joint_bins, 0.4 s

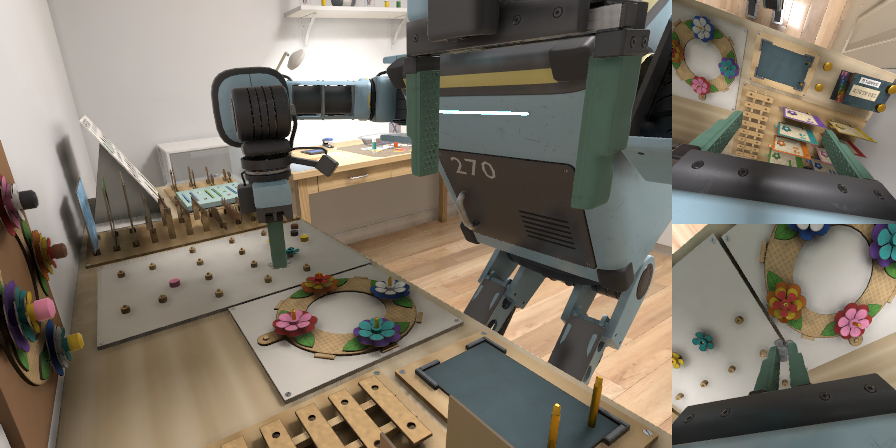R joints 126 28 -94 103 -86 88 -85, 492 -97 60, 0 0 -100, 35 94 0, 13. L joints 153 48 -99 100 -67 101 -128, 489 263 240, 0 0 -100, 0 100 0, 110. Torso joints 349. Base. Camera 712 424 298, -50 -80 -33, -83 55 -7

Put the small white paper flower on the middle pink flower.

124 78 129 75 129 129 142 26 127 128 128 128 128 127 128 255 129 128 128 128
